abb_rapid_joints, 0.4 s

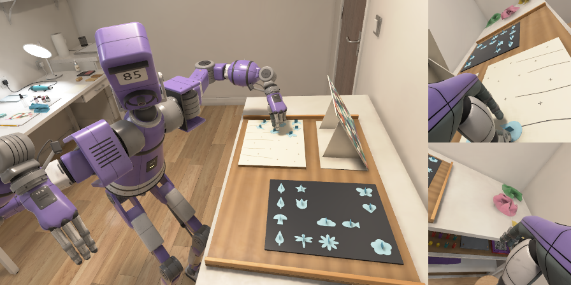R joints -32 77 114 132 101 -98 31, 316 -367 1117, 0 0 -100, 100 0 0, 96, tips 15 -12 123, 21 106 124, 4 106 125, -13 107 122. L joints 119 125 -91 108 126 -64 -60, 278 494 931, 5 -6 -100, -83 56 -8, 11, tips 15 -28 124, 15 -65 126, 7 -44 70, -10 -41 62. Torso joints 365. Camera 849 -427 1587, -61 57 -55, 74 66 -13
T_ROB_R: MoveAbsJ [-32.3,77.1,113.6,132.3,100.8,-98.3,30.7], vmax, fine, tool0;
T_ROB_R: g_MoveTo 96.0;
T_ROB_R: Set_thumb [14.9,-12.0,123.1];
T_ROB_R: Set_index [21.1,105.6,124.2];
T_ROB_R: Set_middle [3.9,106.3,125.3];
T_ROB_R: Set_ring [-12.6,106.7,121.6];
T_ROB_L: MoveAbsJ [119.3,124.9,-91.2,108.1,125.9,-63.7,-60.0], vmax, fine, tool0;
T_ROB_L: g_MoveTo 10.6;
T_ROB_L: Set_thumb [14.5,-28.5,124.3];
T_ROB_L: Set_index [15.1,-64.6,126.2];
T_ROB_L: Set_middle [6.8,-43.6,69.7];
T_ROB_L: Set_ring [-9.8,-41.2,61.6];
Set_torso [364.6];

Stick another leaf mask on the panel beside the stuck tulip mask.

T_ROB_R: MoveAbsJ [-32.5,76.8,113.1,132.6,100.6,-97.8,30.5], vmax, fine, tool0;
T_ROB_L: MoveAbsJ [116.1,121.5,-85.0,115.7,118.7,-56.3,-40.2], vmax, fine, tool0;
T_ROB_L: g_MoveTo 8.0;
T_ROB_L: Set_thumb [14.6,-30.1,123.9];
T_ROB_L: Set_index [14.9,-62.4,125.6];
T_ROB_L: Set_middle [5.8,-43.6,73.4];
T_ROB_L: Set_ring [-9.8,-40.2,65.6];
Set_torso [367.1];
